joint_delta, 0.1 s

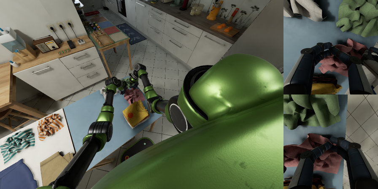R joints 17 25 74 40 -105 78, 611 -313 864, 9 -1 -100, 3 -100 1, 0, tips 0 -5 142, 12 7 145, -12 4 144. L joints -34 37 57 30 -64 123, 605 -189 883, 9 -1 -100, 12 -99 2, 0, tips 0 6 143, 12 -6 145, -12 -6 145. Torso joints 658. Base. Camera 91 -42 1649, 43 -30 -85, -58 -82 0

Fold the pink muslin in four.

R506471592516482525500t500505498i500494498m500497499 L497466597472471518501t500494497i500507497m500505498 B500500500
